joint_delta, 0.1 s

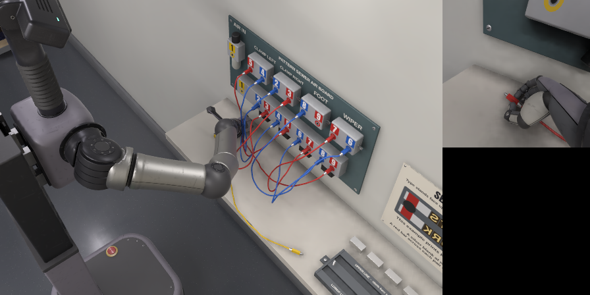R joints 65 37 85 84 34 29 -84, 584 -18 -2, 6 52 -85, 99 -12 0, 4, tips 15 27 90, 15 51 92, 5 37 62, -8 34 55. Torso joints 768. Base. Camera -102 -914 1269, 36 52 -77, 80 -60 -4

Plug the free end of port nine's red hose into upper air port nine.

R500500500499500499500497t499501500i500495500m500500499r500500500 B500500500
